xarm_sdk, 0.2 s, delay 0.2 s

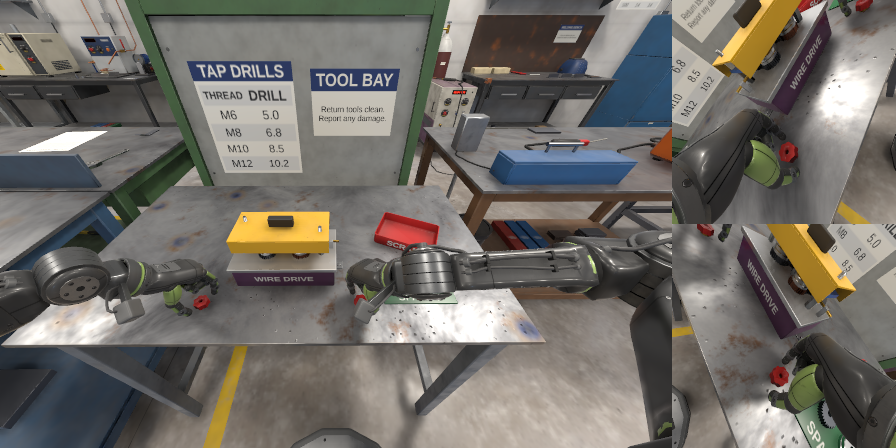R 387 -56 860, 1 1 -100, 82 58 1, 30, tips 15 16 124, 15 78 126, 7 44 73, -10 42 63, -22 40 57. L 386 305 859, 0 -1 -100, -83 56 -1, 30, tips 15 -16 124, 15 -78 126, 6 -43 73, -10 -40 64, -22 -40 57. Base. Head 0 40. Camera 106 1 1319, 77 0 -64, 0 -100 0
right.set_servo_cartesian([387.2, -56.0, 859.7, 179.6, -0.1, 125.1])
right.set_gripper_position(268)
right.move_thumb(14.7, 15.5, 124.3)
right.move_index(14.8, 77.9, 125.7)
right.move_middle(6.6, 43.7, 73.3)
right.move_ring(-10.0, 41.6, 63.4)
right.move_little(-21.9, 40.1, 56.7)
left.set_servo_cartesian([386.0, 305.5, 859.0, -179.6, -0.2, -124.3])
left.set_gripper_position(265)
left.move_thumb(15.0, -15.8, 124.4)
left.move_index(14.8, -78.3, 125.8)
left.move_middle(5.8, -43.2, 73.3)
left.move_ring(-9.7, -40.1, 64.4)
left.move_little(-21.8, -39.7, 57.4)
base.move(0.0, 0.0, 0.0)
head.move(0.0, 40.0)

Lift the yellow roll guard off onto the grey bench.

right.set_servo_cartesian([386.9, -56.3, 896.0, 179.6, -0.1, 125.1])
right.move_thumb(14.8, 15.4, 124.2)
right.move_index(14.8, 77.5, 125.7)
right.move_middle(6.6, 43.8, 74.5)
right.move_ring(-10.0, 40.7, 64.9)
right.move_little(-21.5, 39.8, 58.1)
left.set_servo_cartesian([385.8, 305.6, 895.5, -179.6, -0.1, -124.3])
left.set_gripper_position(267)
left.move_thumb(15.1, -16.0, 124.4)
left.move_index(14.8, -78.2, 125.8)
left.move_middle(6.0, -43.6, 74.3)
left.move_ring(-9.8, -40.4, 65.7)
left.move_little(-21.4, -39.4, 58.3)
base.move(0.1, 0.0, 0.0)
